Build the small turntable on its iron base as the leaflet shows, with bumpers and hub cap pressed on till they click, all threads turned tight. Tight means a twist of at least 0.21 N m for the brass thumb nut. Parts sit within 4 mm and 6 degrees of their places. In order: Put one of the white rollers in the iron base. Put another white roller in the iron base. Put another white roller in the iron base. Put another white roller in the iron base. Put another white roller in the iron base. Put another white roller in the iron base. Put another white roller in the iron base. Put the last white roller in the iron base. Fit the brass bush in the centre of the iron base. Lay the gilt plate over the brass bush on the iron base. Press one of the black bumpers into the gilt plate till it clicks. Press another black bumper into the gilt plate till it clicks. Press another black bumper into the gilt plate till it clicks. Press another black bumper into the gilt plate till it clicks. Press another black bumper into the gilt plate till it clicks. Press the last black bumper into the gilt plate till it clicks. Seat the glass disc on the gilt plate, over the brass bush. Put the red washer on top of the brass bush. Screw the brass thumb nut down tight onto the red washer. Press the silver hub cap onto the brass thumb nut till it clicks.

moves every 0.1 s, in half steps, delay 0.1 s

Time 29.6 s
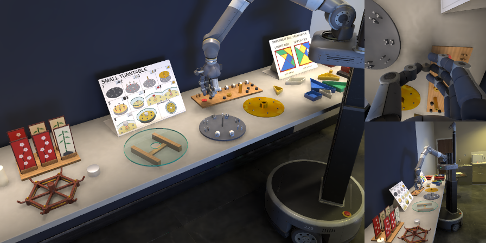C531 R532711676500600500456500590019t500480675i530515677m500522679r470515677e596567679

R485500381
R485500381
R485500383
R485504385
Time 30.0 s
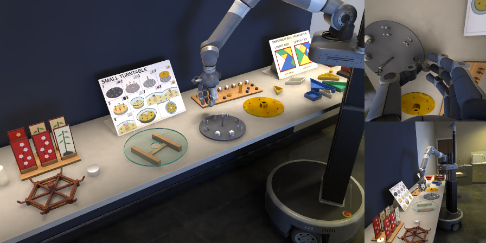C531 R528711650500600500457500590019t500480675i530514677m500522679r470514677e594570663

R487508391
R488516398498502500500
R490524416
R492532440
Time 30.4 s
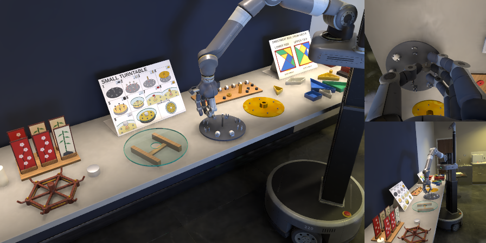C531 R525713626500600500458500591019t500480675i530514677m500522679r470514677e594577648

R496534468
R500532488
R500518500
hold
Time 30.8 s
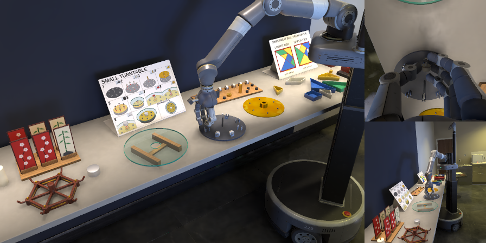C531 R524721617500600500458500591019t500480675i530514677m500522679r470514677e593586643

hold
R500500500t500506499m500489497
R500502500
R500512500
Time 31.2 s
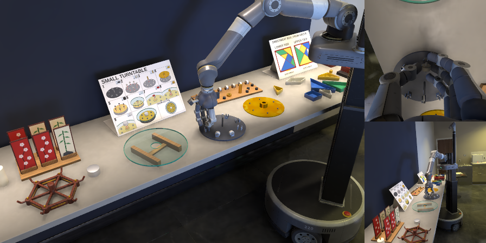C531 R524721617500600500458500591019t500480675i530514677m500522679r470514677e592586643

R502524500502500502500
R502528502
R500524500t500505499m500490497
R498516500
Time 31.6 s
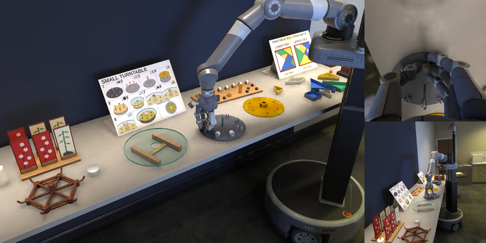C531 R524726617500600501458499591019t500480675i530514677m500522679r470514677e592589642

R500512502t500504499i500501500m500491497r500501500
Rt500503499
Ri500502501m500492498
R500500500t500503499m500493498r500501501
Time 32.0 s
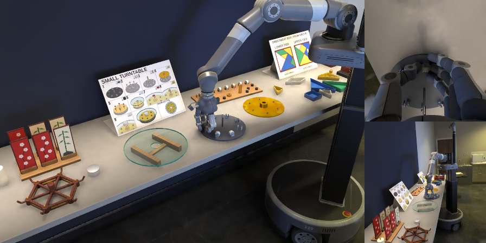C531 R524728617499600501458499591019t500479676i530514677m500522679r470514677e592591642

hold
Rt500502499m500494498
R500500500500498500500t500501500m500498500r500499500
Rt500499500m500501500r500500499
Rt500498500i500502500m500502500r500502499
R500496500t500497500i500504500m500504500r500504500
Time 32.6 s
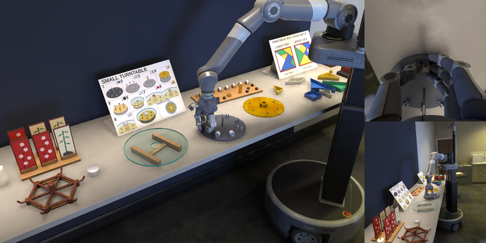C531 R524728617499600501457499590021t500478676i530515678m500522679r470515677e592591642

R500474500t500496500i500505500m500504500r500505500
R501450506t500492500i500510500m500506499r500510501
R509432537i500509500m500504499r500510501e508432531
R519432574i500507500m500502499
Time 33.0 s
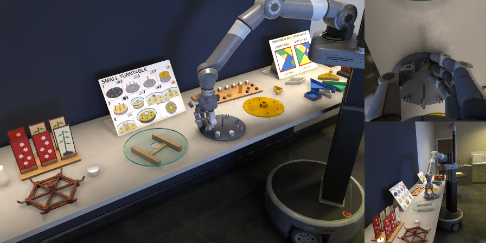C531 R524723618499600501457499590029t500474676i530521678m500527679r470520677e593586642

R520450602
R525472617
R526490621r500501500
R526496623
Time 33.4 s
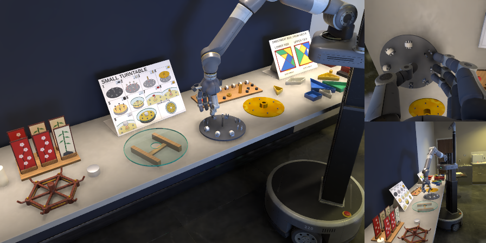C531 R528712638499600500457499590036t500469676i530528678m500529678r470528678e595571655

R529498625500498498500
R527498625
R526500623
R526500621e512488579
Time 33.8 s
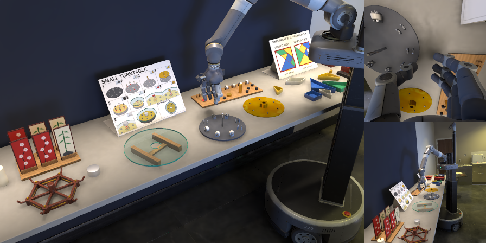C531 R535711665499600500456500590036t500469676i530528678m500529678r470528678e597565672

R528500623e516490580
R528500623e517494576
R526500623500498500500e519498574
R526502621e521502573
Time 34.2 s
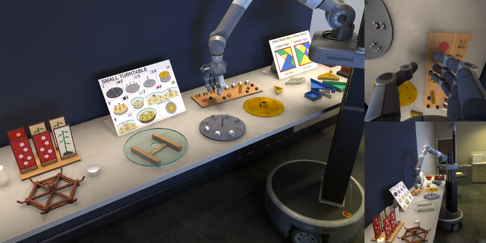C531 R541711692499600500456500590036t500469676i530528678m500529678r470528678e600562689

R525508617e520508571
R524514611e517516566
R520524590502500500500e511524555
R515532566e504530542
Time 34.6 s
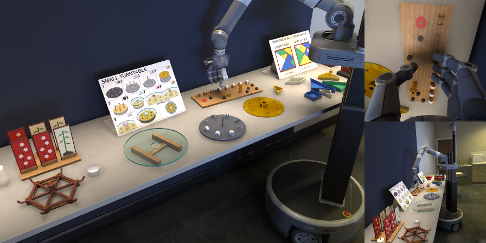C531 R547713718499600500455500590036t500469676i530528678m500529678r470528678e604564705

R507536537e496530523
R503534516
R500520502
hold
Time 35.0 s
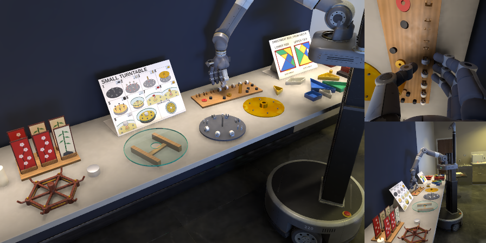C531 R549720728500600500455500589036t500469676i530528678m500529678r470528678e604571711

hold
hold
R500514500
R502526502
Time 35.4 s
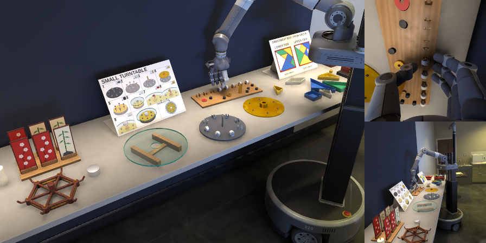C531 R549721728499600501455499590036t500469676i530528678m500529678r470528678e604571711

R502532502498500498500
R500528500
R500520500500500500500
R500512500
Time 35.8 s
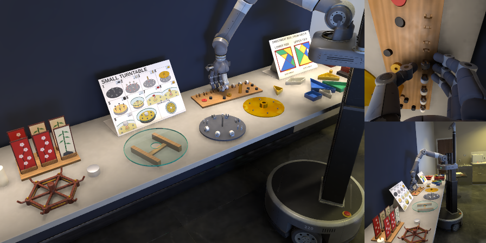C531 R549727728500600500455501589036t500469676i530528678m500529678r470528678e602576712

hold
hold
hold
Rt500505499i500497500m500496500r500496500
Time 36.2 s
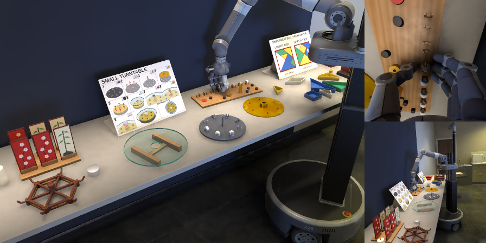C531 R549729728500600500455500589036t500469676i530528678m500529678r470528678e602577712

Rt500508499i500494500m500493500r500493500
Rt500504499i500499500m500499500r500499500
Rt500502500i500498500m500498500r500498500
Rt500504500i500496500m500495500r500495500
Rm500495500r500495500
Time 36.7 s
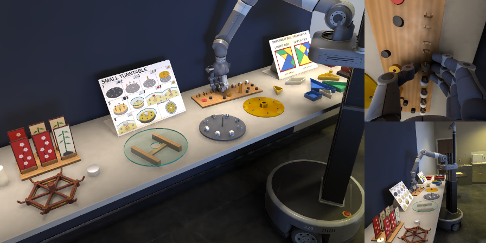C531 R549729728500600500455500589027t500474675i530525678m500525678r470525678e602577712

Rt500504500i500496500m500495500r500495500
Rt500499500i500500501m500499500r500499500
Rt500503499i500499500m500498499r500499499
Rt500506498i500498499m500496498r500498499
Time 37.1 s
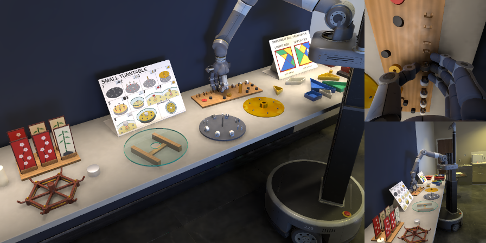C531 R549729728500600500455500589022t500476676i530521678m500521678r470519678e602577712

R500496500t500509497i500496498m500495498r500496499
R500476498r500497499
R500450492m500493498r500497499
R505432462500508500500i500498500m500492498
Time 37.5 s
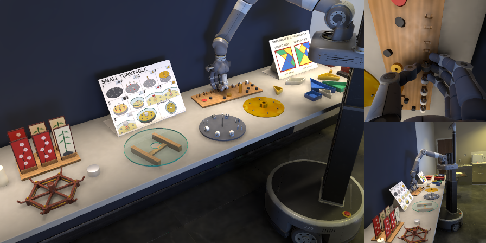C531 R549725728500600500455500589019t500480675i530518676m500522678r470516677e602576712

R512430428500516500500i500499500m500491498
R515448401500520500500
R518470386500524498500
R519486380500526498500i500499500
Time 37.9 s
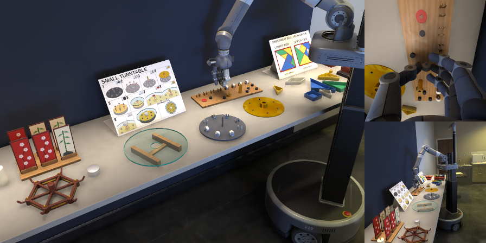C531 R552712711499600500467500594019t500480675i530517676m500522679r470515676e605561702

R519494380500526498500
R521500378500526498500
R519500380500526498500
R519500378500524500500
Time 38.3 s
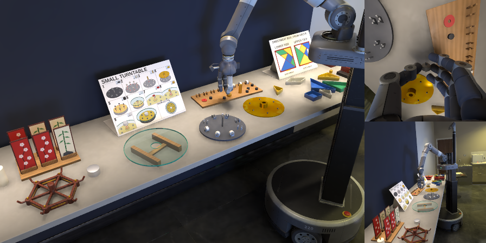C531 R556711684500600500487500599019t500480675i530516676m500522679r470515676e603556682

R519500380500524500500e503490414
R519498378500526500500e508494415
R519500380500526500500
R519502380500524500500m500490497r500499500
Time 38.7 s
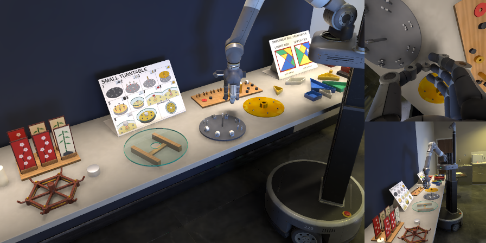C531 R559711657500600500507500600019t500480675i530516676m500522679r470515676e603554662

R519504380500524500500
R518508384498524500500
R518514395498522500500
R516524415500518500500
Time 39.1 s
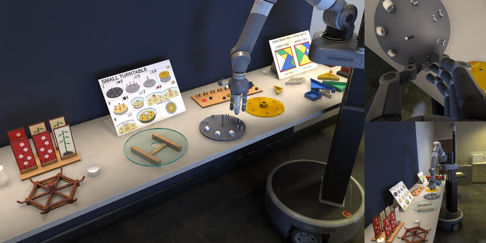C531 R563713631500600500525500597019t500480675i530516676m500522679r470514676e607555642

R512532436500514500500
R505534464
R502532487498502500500
R500520498
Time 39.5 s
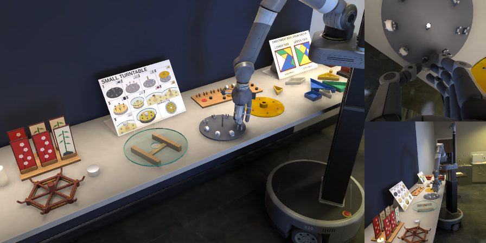C531 R565720619500600500533500594019t500480675i530516676m500522679r470514676e608561630

hold
R500498500500500500500
hold
hold
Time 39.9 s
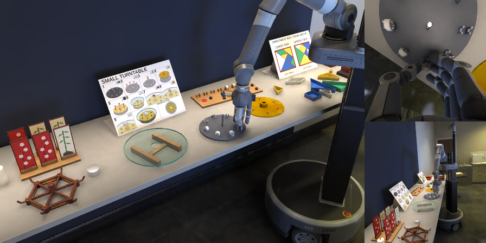C531 R565721619500600500534500594019t500480675i530516676m500522679r470514676e607563630

R498512502
R498524502500502502500
R498528500
R498524500
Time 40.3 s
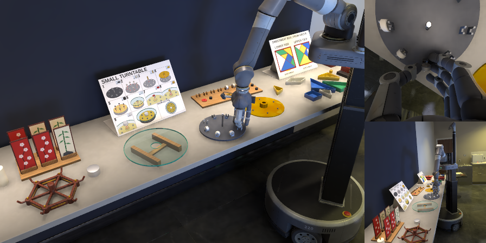C531 R565725619500600500535500594019t500480675i530516676m500522679r470514676e606565630

R500518500
R500512502
hold
hold
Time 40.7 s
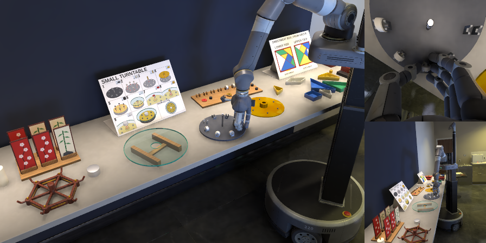C531 R565728619499600500535500594019t500480675i530516676m500522679r470514676e604568629

hold
Rt500503499m500495498
Rt500501500m500500501
Rt500499500i500502500m500502500r500502500
R500496500t500497500i500503500m500503500r500503500
R500474500t500496499i500505500m500504499r500505500
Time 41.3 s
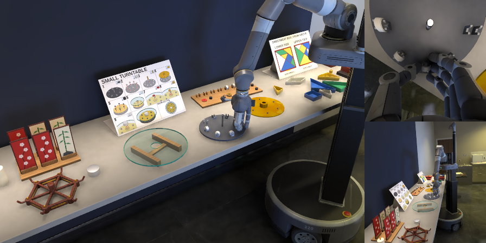C531 R565728619499600500535500594021t500479675i530516676m500523679r470514676e604568629

R499450506t500492500i500509501m500506500r500510501
R500434539500492500500i500509501r500510501
R497432576500484498500t500495501i500507501m500502500r500508501
R494450605500480498500r500505501e495452587
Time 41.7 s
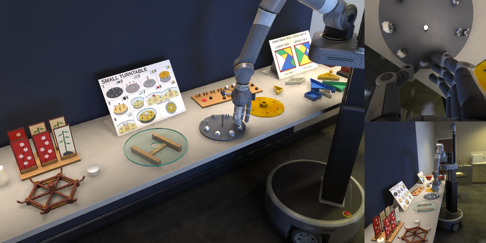C531 R565719623499600500532500595033t500472675i530524677m500528679r470523677e607560632

R493474620500476498500i500502501e486470596
R494490626500474498500e483484597
R495496627502474500500e484492597
R494498626502474500500r500501500
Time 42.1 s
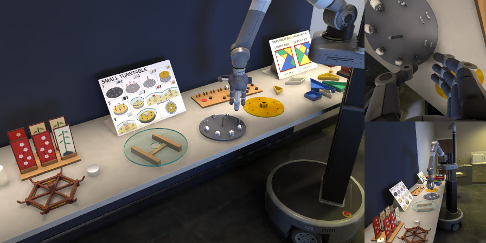C531 R564711648500600500515500599035t500470675i530528678m500528679r470528678e606553652

R494500626500474500500
R495500627500476500500t500499500
R495500627500476500500
R494500626500474500500
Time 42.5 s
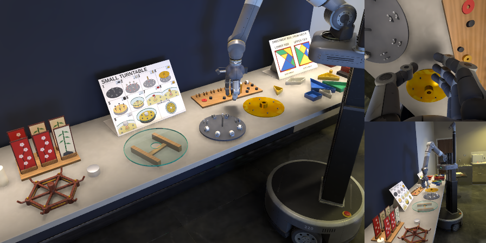C531 R563711676500600500495500600035t500470676i530528678m500528679r470528678e604552674

R495500627500474500500
R494500626500476500500
R494502626500476500500
R493508620500476500500
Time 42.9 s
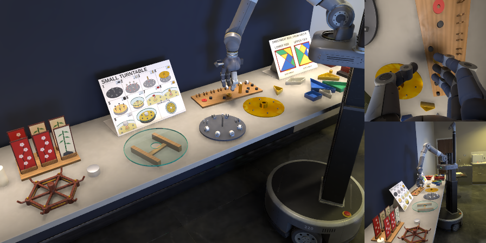C531 R562711704500600500475500597036t500469676i530528678m500528679r470529678e607554695

R496514613502478500500
R496524595502482500500
R497532570500486500500
R498536539500492502500
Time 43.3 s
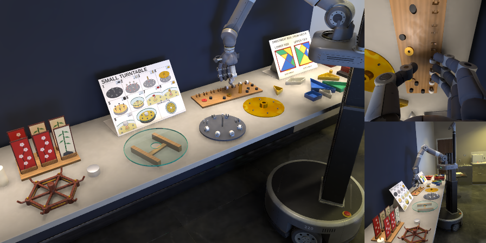C531 R561714728500600500459500591036t500469676i530528678m500528679r470529678e610561712

R497534515
R498520502
Re501504504
hold
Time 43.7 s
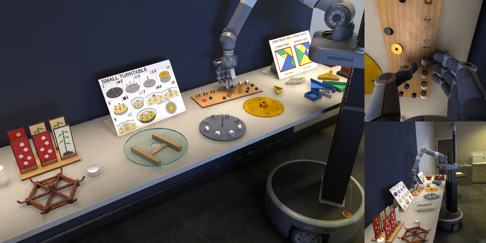C531 R560721734500600500456500590036t500469676i530528678m500528679r470529678e609567716

hold
hold
R500500498
R500500498
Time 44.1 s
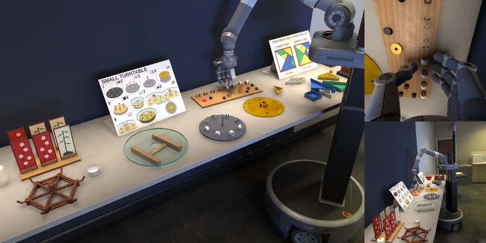C531 R560721734499600500456499590036t500469676i530528678m500528679r470529678e609567717

hold
hold
R500512498500498498500
R498526498
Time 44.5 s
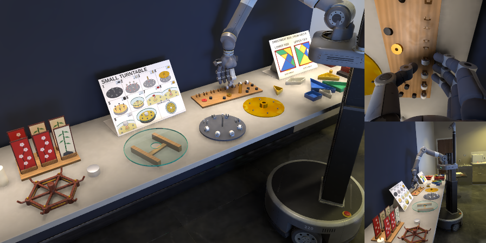C531 R560721733499600500456499590036t500469676i530528678m500528679r470529678e609567717

R498530498
R500526500
R502518500
R502514500
